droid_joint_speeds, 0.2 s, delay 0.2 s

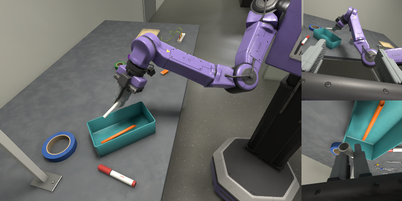R joints 55 -20 -135 89 -67 102 90, 655 -409 126, 55 -16 -82, -17 94 -29, 13. L joints 154 91 31 143 -13 -25 128, 386 92 323, 31 -95 -7, -94 -31 15, 94. Torso joints 748. Camera 855 31 566, -44 -57 -69, -76 65 -6

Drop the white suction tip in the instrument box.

[-0.06, 0.07, -0.12, -0.12, 0.12, -0.03, 0.68, 0.93, 0.00, -0.02, -0.01, 0.00, 0.02, 0.02, -0.04, 0.00, 0.002]
